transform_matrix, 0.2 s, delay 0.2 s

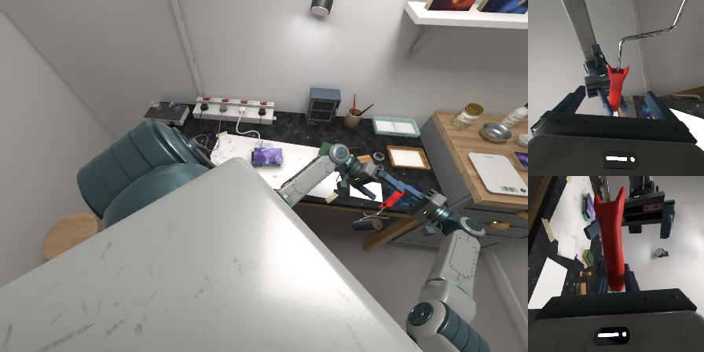R 695 53 232, 0 100 -9, 0 9 100, 25. L 629 69 245, 31 -89 -33, 0 35 -94, 110. Camera 99 56 849, 34 44 -83, 79 -61 0
right matrix: -1.000 0.002 0.004 0.695 0.004 0.087 0.996 0.053 0.001 0.996 -0.087 0.232; gripper: 0.025
left matrix: -0.949 0.000 0.314 0.629 -0.295 0.346 -0.891 0.069 -0.109 -0.938 -0.328 0.245; gripper: 0.110

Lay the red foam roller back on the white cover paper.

right matrix: -1.000 0.002 0.003 0.695 0.004 0.086 0.996 0.054 0.002 0.996 -0.086 0.232; gripper: 0.000
left matrix: -0.949 -0.001 0.314 0.638 -0.295 0.346 -0.891 0.041 -0.107 -0.938 -0.329 0.235
